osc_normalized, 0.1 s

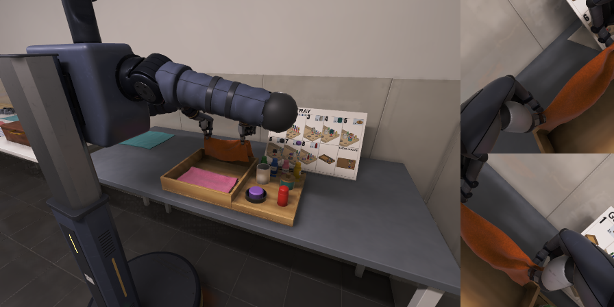R 466 -300 150, 6 6 -100, 96 27 7, 0, tips 16 37 124, 16 56 124, 7 45 63, -10 43 56, -22 42 51. L 453 -118 149, 6 -6 -100, -99 15 -7, 0, tips 15 -39 125, 16 -55 126, 6 -45 63, -10 -43 56, -22 -42 51. Base. Camera -378 -688 534, 79 43 -43, 47 -88 -2

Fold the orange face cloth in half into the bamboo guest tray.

[-0.004, 0.000, 0.029, 0.000, 0.000, 0.000, 1.00, 0.000, 0.000, 0.000, 0.000, 0.000, 0.000, 0.000, 0.000, 0.000, 0.000, 0.000, 0.000, 0.000, 0.000, 0.000, -0.004, 0.001, 0.029, 0.000, 0.000, 0.000, 1.00, 0.000, 0.000, 0.000, 0.000, 0.000, 0.000, 0.000, 0.000, 0.000, 0.000, 0.000, 0.000, 0.000, 0.000, 0.000, 0.000, 0.000, 0.000]
